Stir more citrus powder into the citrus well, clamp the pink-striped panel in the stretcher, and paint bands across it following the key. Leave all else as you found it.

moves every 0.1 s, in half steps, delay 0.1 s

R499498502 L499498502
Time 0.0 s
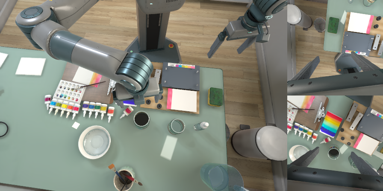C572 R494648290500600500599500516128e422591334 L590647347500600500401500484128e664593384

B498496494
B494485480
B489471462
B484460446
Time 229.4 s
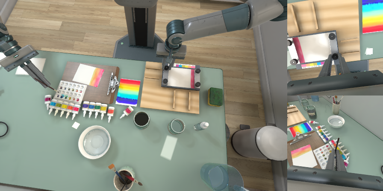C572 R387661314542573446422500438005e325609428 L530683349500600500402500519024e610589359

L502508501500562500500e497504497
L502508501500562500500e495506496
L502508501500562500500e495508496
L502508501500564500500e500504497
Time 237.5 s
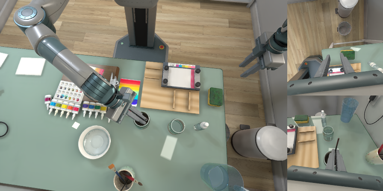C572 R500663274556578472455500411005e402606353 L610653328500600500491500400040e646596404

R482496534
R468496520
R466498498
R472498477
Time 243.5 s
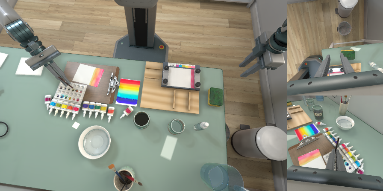C572 R407668319542573447422500438005e327607422 L610653328500600500491500400040e646596404

R499500502
hold
hold
R499478502
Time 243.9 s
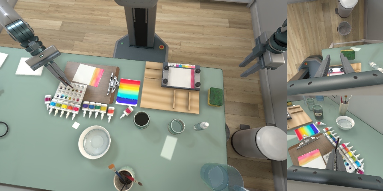C572 R407668319542573446422500438005e327607422 L610653328500600500491500400040e646596404

R502452501
R509410502
R524384502500498500500e510456485
R567394503502490501500e520446460
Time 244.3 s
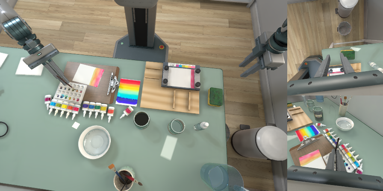C572 R407663319542573447422500438005e327606422 L610653328500600500491500400040e646596404

R614424503502482501500e535450426
R654460505503476503500e551454397
R672482505502474501500e563462383
R678490507502472501500e572466378
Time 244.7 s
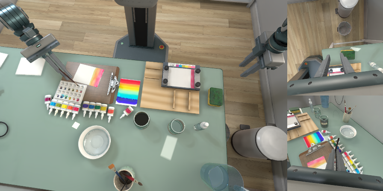C572 R423649319546574451427500431005e333597410 L610653328500600500491500400040e646596404

R680494508503472500500e580470377
R681496509501472498500e592474376
R683496508501472498500e598478378
R681496509498472499500e604482383
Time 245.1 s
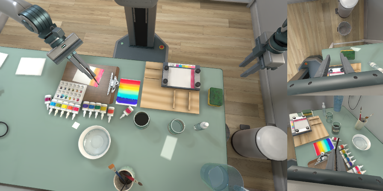C572 R450649320552575459438500422005e346592391 L610653328500600500491500400040e646596404

R681496509498472499500e611486387
R679498510500472497500e620490392
R679498510500472497500e626496397
R679496510500472497500e630496405
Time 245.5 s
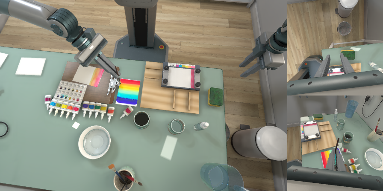C572 R474649320557575466448500414005e359590379 L610653328500600500491500400040e646596404

R677496511500472497500e635504412
R677496511498472496500e640510418
R676496510498472496500e641514427
R676496510497472495500e646520433
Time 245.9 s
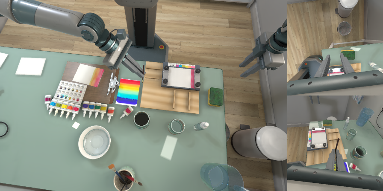C572 R505648322562575476463501407005e384590362 L610653328500600500491500400040e646596404

R676496510497472495500e649524441
R676496510497472495500
R673498510498474493500
R659508509498476493500
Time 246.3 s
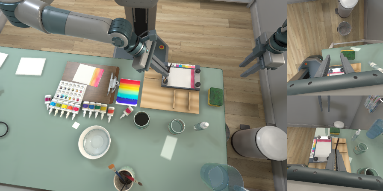C572 R531648323567573485478501403005e407593354 L610653328500600500491500400040e646596404

R638520505498482493500
R609540499498488496500
R585554495497492497500
R563560492
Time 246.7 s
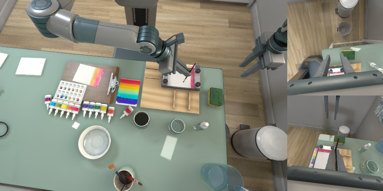C572 R552652323569571492487501401005e424601351 L610653328500600500491500400040e646596404

R545556493
R528540494498500499500
hold
hold
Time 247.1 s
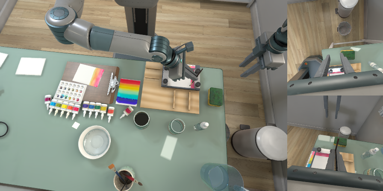C572 R559660322570571492489500401005e430606350 L610653328500600500491500400040e646596404

hold
hold
R499504502
R499510502
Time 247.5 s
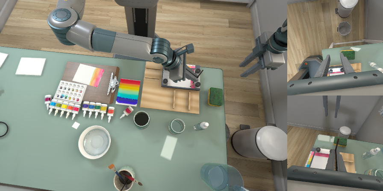C572 R560661322570571492488500401005e431607350 L610653328500600500491500400040e646596404

R499512502
R497512503
hold
R498506506
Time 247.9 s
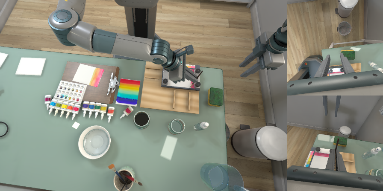C572 R560663322570571492488500401005e431608350 L610653328500600500491500400040e646596404

R500506518
R503506531
R506506546e504486501
R507506558e504486501
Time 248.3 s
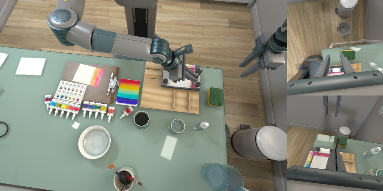C572 R560663323571570490488498401005e430607350 L610653328500600500491500400040e646596404

R506506565e507486501
R505506563e506484502
R505506563
R505506563
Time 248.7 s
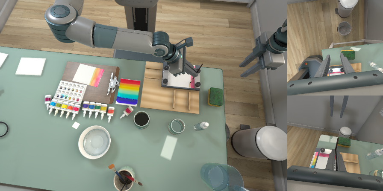C572 R561663330571570490488498401005e430603350 L610653328500600500491500400040e646596404

R506506565
R506506565
R506506565
R506506565
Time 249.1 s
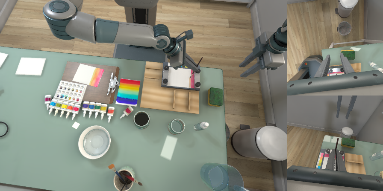C572 R562663338571570490488498401005e431600351 L610653328500600500491500400040e646596404

R505506563
R504506558
R503506544
hold
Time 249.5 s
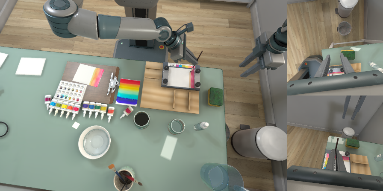C572 R563663346571570490488498401005e432598351 L610653328500600500491500400040e646596404

R499500514
R497496510
R491496508
R485496506
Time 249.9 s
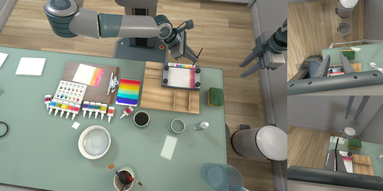C572 R563662349570571491488499401005e432598351 L610653328500600500491500400040e646596404

R485496503
hold
hold
hold
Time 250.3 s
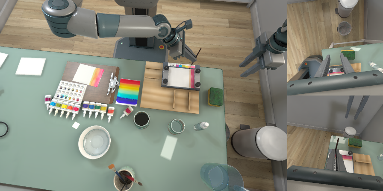C572 R561662349570571492488500401005e431598351 L610653328500600500491500400040e646596404

hold
R497504503
R497508503
hold
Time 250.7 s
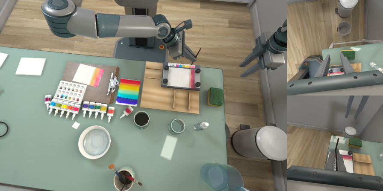C572 R561662349570571492488500401005e431598351 L610653328500600500491500400040e646596404

R497506500
R497506487e498502499
R496506473e498504499
R493506458e498504499
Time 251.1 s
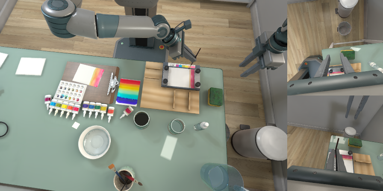C572 R561663349570571492489501401005e430598351 L610653328500600500491500400040e646596404

R492506447e498508499
R490506443
R490506440496502502500
R490506440
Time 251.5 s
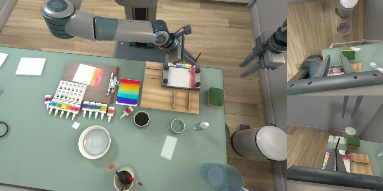C572 R561663342571570494489502401005e429600351 L610653328500600500491500400040e646596404

R488506439
R490506440
R490506440
R490506440
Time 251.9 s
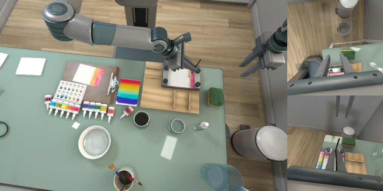C572 R560663334571570494489502401005e428603350 L610653328500600500491500400040e646596404

R490506440
R490506443
R489506447
R491506461
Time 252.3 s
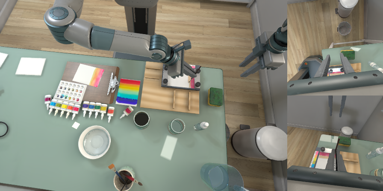C572 R559663327571570494489502401005e428606350 L610653328500600500491500400040e646596404

hold
R495500488
R497494495
R497482497
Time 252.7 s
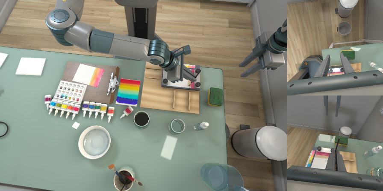C572 R558663323571570493489502401005e429607350 L610653328500600500491500400040e646596404

R497472500
R499472504
R497480503
hold
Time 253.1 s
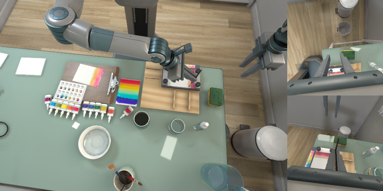C572 R558660322570571492488500401005e429604350 L610653328500600500491500400040e646596404

hold
hold
hold
R497474503
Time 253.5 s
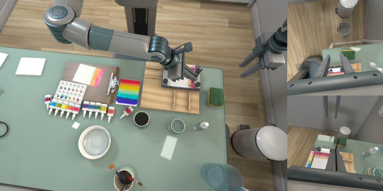C572 R558659322570571492488500401005e429604350 L610653328500600500491500400040e646596404

R492454504
R457440501502506501500
R416444501500512503500e429444511
R372460498502520504500e392440518
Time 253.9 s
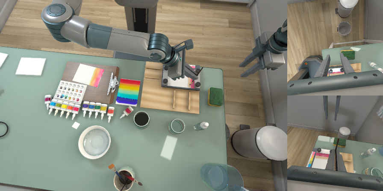C572 R556653322570571491487500401005e424599351 L610653328500600500491500400040e646596404

R345478499502524504500
R329490500503526505500
R324498500503526505500
R322500499503526505500e358474546
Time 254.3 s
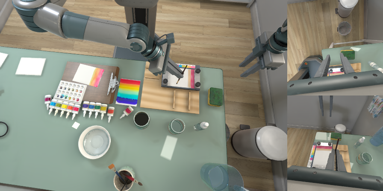C572 R537650321567572484476500403005e409593354 L610653328500600500491500400040e646596404

R322502499503528505500e359476555
R321502500503528505500e361480562
R319502499502528504500e362486570
R319502499502528504500
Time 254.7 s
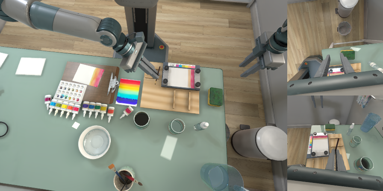C572 R507650320562574475461501408005e382588364 L610653328500600500491500400040e646596404

R319502499502528504500
R319502499500528503500e375506589
R319502499500528503500e377510596
R318500501500528503500e381512604
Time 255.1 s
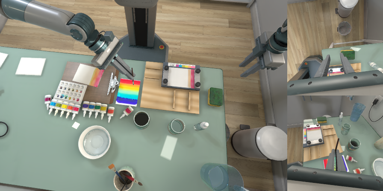C572 R483650320558575467450501414005e366588373 L610653328500600500491500400040e646596404

R318500501502528501500e388518607
R318500501500528500500e393524614
R318502501500528500500e402528616
R317502502499528502500e409528620
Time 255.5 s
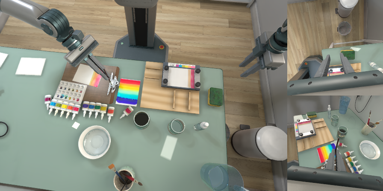C572 R456651319552575459438501422005e348590390 L610653328500600500491500400040e646596404

R318502501497528500500e419530620
R328508501498526499500e430534613
R341516501498524499500e442538602
R367534502500518500500e457538581 L499498502
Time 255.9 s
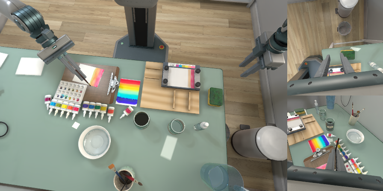C572 R426651319545574451426500433005e332596412 L610653328500600500491500400040e646596404

R394548503e469538560
R423556502499506502500e480532540
R448556501
R467542502
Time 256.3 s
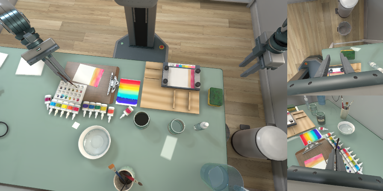C572 R410658318542574448422500437005e328601420 L610653328500600500491500400040e646596404

R483524502500502500500
hold
hold
hold
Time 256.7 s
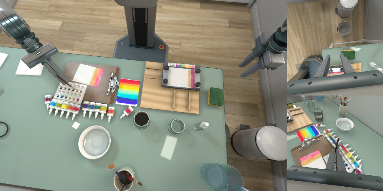C572 R407663318541574447422500438005e328603421 L610653328500600500491500400040e646596404

hold
hold
hold
R502498501
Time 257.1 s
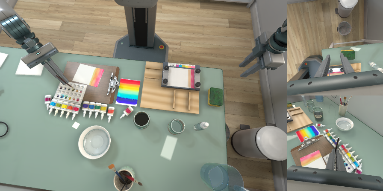C572 R407663318541574447421500438005e328603421 L610653328500600500491500400040e646596404

hold
hold
hold
R499510504498500499500
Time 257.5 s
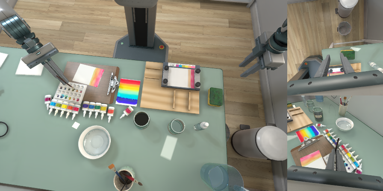C572 R407663318541574447421500438005e328603421 L610653328500600500491500400040e646596404

R499520504497500497500
R498526506
R497524503
R497520503
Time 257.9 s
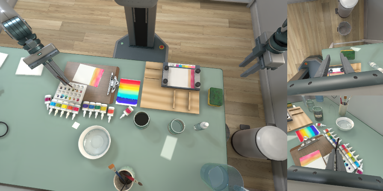C572 R407665319542574447421500438005e327604421 L610653328500600500491500400040e646596404

R499518502
R499512502
hold
hold
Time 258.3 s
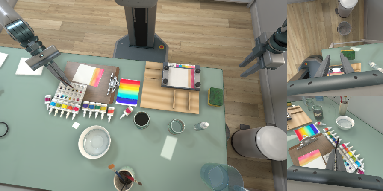C572 R407668319542573446421500438005e327605422 L610653328500600500491500400040e646596404

hold
R499498502
R499494502
R501492498
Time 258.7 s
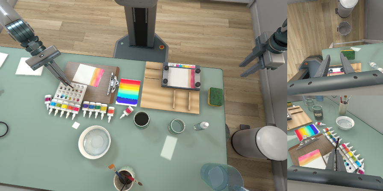C572 R407668319542573446421500438005e327605422 L610653328500600500491500400040e646596404

R504494498
R504500498
R503506500
R500508500
